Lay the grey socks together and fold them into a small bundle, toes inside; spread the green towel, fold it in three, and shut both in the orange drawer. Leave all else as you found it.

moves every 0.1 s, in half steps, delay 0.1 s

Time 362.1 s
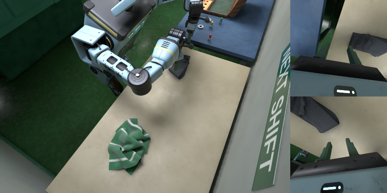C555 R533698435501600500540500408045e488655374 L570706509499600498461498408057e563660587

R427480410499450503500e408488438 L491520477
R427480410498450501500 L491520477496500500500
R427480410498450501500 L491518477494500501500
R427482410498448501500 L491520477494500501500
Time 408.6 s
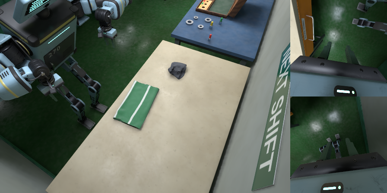C555 R377699390499600499434499425044e314646345 L436699491500600501414500550045e461653564

hold
hold
hold
hold
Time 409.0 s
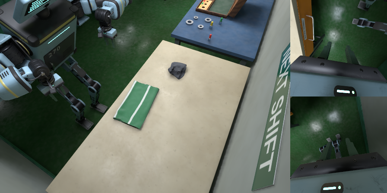C555 R377699390499600499434499425044e315646345 L436699492500600501414500550045e461653564

B500497500
B501489500
B501481500
B501477499
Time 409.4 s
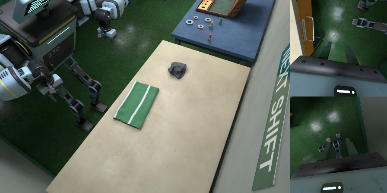C555 R376698388499600499434499425044e314646343 L435699490500600501414500550045e460653562

B501478499
B501485500
hold
hold
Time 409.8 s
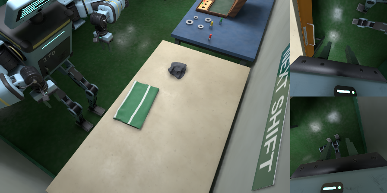C555 R371699379499600499434499425044e309646336 L430699481500600501414500550045e456653554

hold
hold
hold
hold
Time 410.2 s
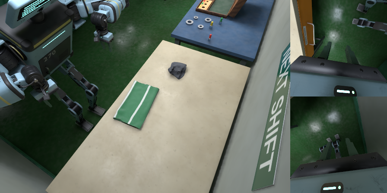C555 R372699380499600499434499425044e310646336 L431699482500600501414500550045e456653554

hold
L533534513493500488495
L567566523484500477500
L581580531481500472500
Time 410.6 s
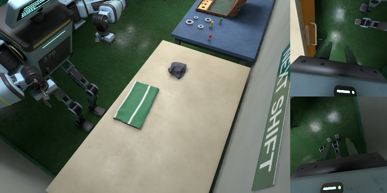C555 R372699380499600499434499425044e310646336 L435704484506600497414506550040e455655557

L581578531482500469500
L579582528481500467500
L577580525479500464500
L568574518476500459500
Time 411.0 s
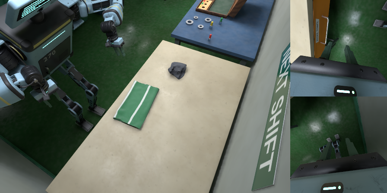C555 R372699380499600499434499425044e310646336 L452721489527595483418532547040e446662574

L556566509475500457500
L546560503476500456500
L541556499476500456500
L535554496476500456500
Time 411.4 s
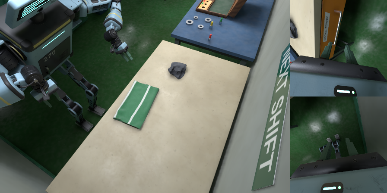C555 R372699380499600499434499425044e310646336 L464735491554578468433563539040e439668582

L532552495475500457500e495542491
L534552494475502457500
L531550493477502458500
L518536494483502471500
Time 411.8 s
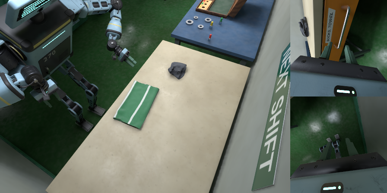C555 R372699380499600499434499425044e310646336 L471746490575550457456586525040e437678581

hold
hold
hold
L516510495
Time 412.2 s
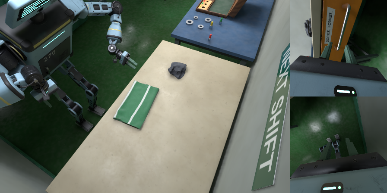C555 R372699380499600499434499425044e310646336 L473749489579541454465591520040e437683579

L531518489500498500500
L537522483
L537520483
L537520483
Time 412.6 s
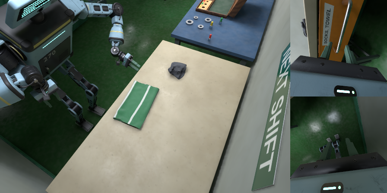C555 R372699380499600499434499425044e310646336 L479753487579541454465591520040e438685576

L533518485
L520512491502500499500
hold
hold
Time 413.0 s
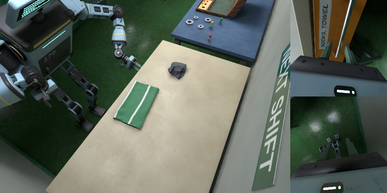C555 R372699380499600499434499425044e310646336 L485756484579541455465591521040e439688572

hold
hold
L502500499500500500460
hold
L502500499
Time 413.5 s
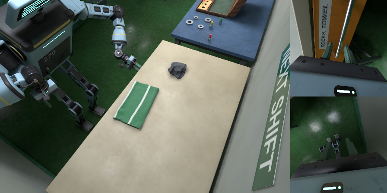C555 R372699380499600499434499425044e310646336 L485756484579541455465591521029e439688572

L502500499
L505496497
L505496497500500500500
hold
L506496494
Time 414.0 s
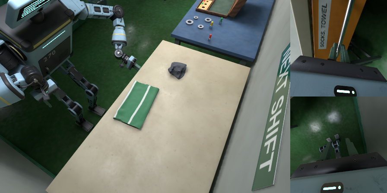C555 R372699380499600499434499425044e310646336 L485756484579541455464591521012e439688572

hold
L504496495
L487496505e500494504
L466496517e493492516
L440496533e484492528
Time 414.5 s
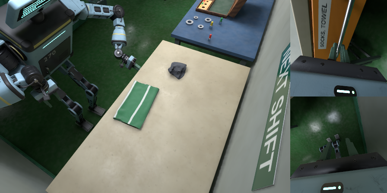C555 R372699380499600499434499425044e310646336 L483756485579542455464591521012e440688572

L425496542e478492534
L418498546e475492536
L418498546e474494534
L415498545500502500500e475492533
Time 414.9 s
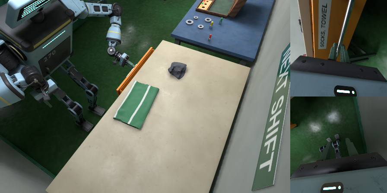C555 R372699380499600499434499425044e310646336 L468756494579541455464591520012e435686578

L413498546e476492530
L413498546
L417498544
L422498541
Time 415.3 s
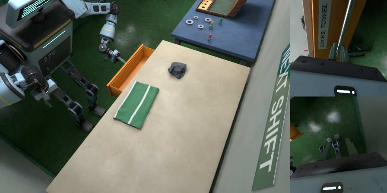C555 R372699380499600499434499425044e310646336 L451756504579541455464591520012e430685585

L429498537
L439498531
L451498524
L470498513
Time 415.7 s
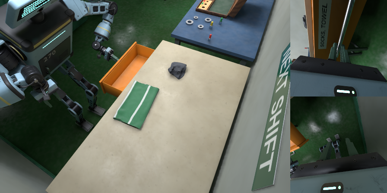C555 R372699380499600499434499425044e310646336 L437756512579541455464591520012e425685588

hold
hold
R499500498500500500516 L486494504502502499540
L476488510502502499540
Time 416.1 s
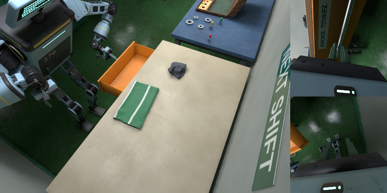C555 R372699380499600499434499425047e310646336 L435756513579541455464591520012e424685589

L470482513502502499540
R498500501 L471488514503502501534e499492505
L472486516499502498500
L471478517496500493500
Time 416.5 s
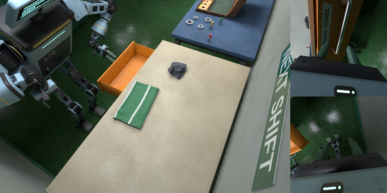C555 R372699380499600499434499425060e310646336 L429753516579541454465591521060e423684591

L464454518487500478500
L464426518477500460500
L485406506470502448500
R502500499 L515396489468502445500
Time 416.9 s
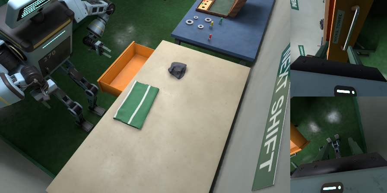C555 R372699380499600499434499425060e310646336 L422741520585519450484598509060e420685592

R510502497 L550398471470500448500e516500488
R520504495501498497500 L578406455475500457500e528490484
R544508493501496497500 L596424442483500471500
R565510488501494495500 L605442438492500486500
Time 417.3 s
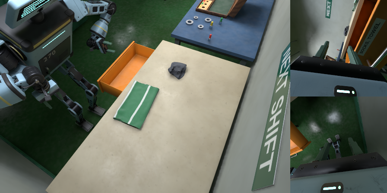C555 R375699380500600500434500424060e311646336 L434720512584479450518598490060e423685590

R581512485501492495500 L610454435499500498500
R591514481502490492500 L613462432503500510500
R602514480502490492500e567500507 L614472426506500526500
R605512478501490490500e566498510 L610480426506500543500
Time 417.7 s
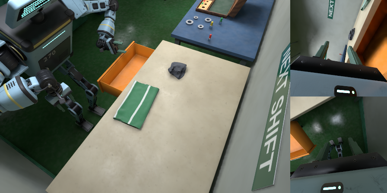C555 R393702376504600501440504420060e322647336 L458711498585480451517598489060e428680588

R597510480501490490500 L590488436506500550500
R583508484500492493500 L570496445507500552500e529470483
R574504484500494493500 L559498450504500551500
R571504486500494493500 L551498449502496552500
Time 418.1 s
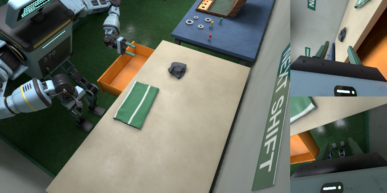C555 R413704372509600503445507417060e336648338 L476708485586512451482598493060e435675585

R568506486500494493500 L543498447501494553500
R568506486500494493500 L539498445497490555500
R568504486500494493500 L533500441493484560500
R566504487500494496500e544500520 L525500439491478563500
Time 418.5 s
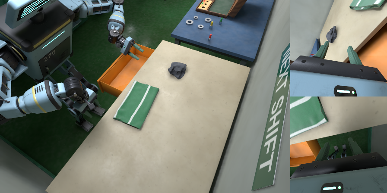C555 R428706369514599504449511414060e346650342 L486708473578544455447584490060e443672576

R563504489500494496500e543500521 L519500438491472563500e550488415
R560504488500494493500e540504521 L514500436491468561500
R560506488500494493500 L511502436490466559500
R557510487500494496500 L510506434490462559500
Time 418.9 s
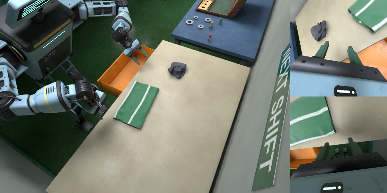C555 R441706367517598505454513412060e355650346 L490708460560573466420552470060e453670558

R557512490500494496500 L510510434491460556500
R554514489499496494500 L506512431492456553500
R552516490499496494500 L506516431494454552500
R551518489500496496500 L505518430494452550500
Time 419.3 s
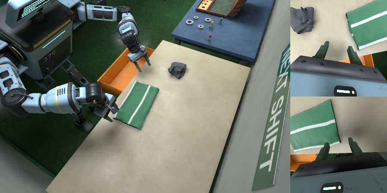C555 R453709364520598506458514411060e364653352 L492710445534591475420515442060e458671537

R552520490500496496500 L507520429496450549500
R548520491500496496500 L506520434498452545500
R542516492500496496500 L505518441502456538500
R535516493500496496500 L505516449503462533500
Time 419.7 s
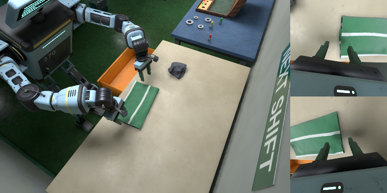C555 R464713362523597507461515409060e373657360 L493714430508598482445489417060e457671513

R523510496 L503512466503474521500
R510504497 L502506487
hold
hold
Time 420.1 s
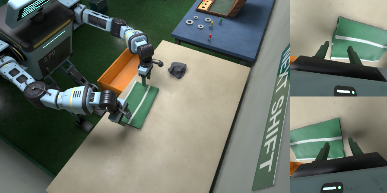C555 R468715361524597507463516409060e378658365 L494716424498599484460484410060e453669498

hold
hold
hold
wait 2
R500534507 L502532499499498498500
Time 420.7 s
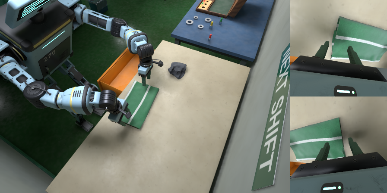C555 R468715361524597507463516409060e378658365 L494716424498599484460485410060e454669498

R502564515e501526506 L502562496498498497500
R501570513 L503566498498498497500
R503546505 L502546499
R498526501 L500526500
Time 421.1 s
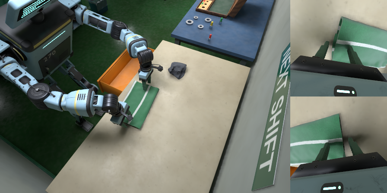C555 R468726364524597507463516409060e378663366 L494727424500598483461484409060e453674499

L500508500
hold
hold
R500508500 L500508500
R500514500 L500514500
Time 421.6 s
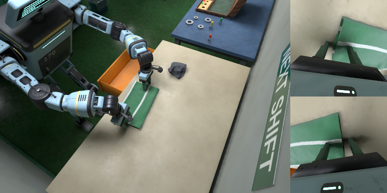C555 R468728364525597507463516409060e378665367 L494729424501598482461484409060e452676499

hold
hold
R504514507501500502460 L498514492499500503460
R507514517503500501460 L493514483499500503460
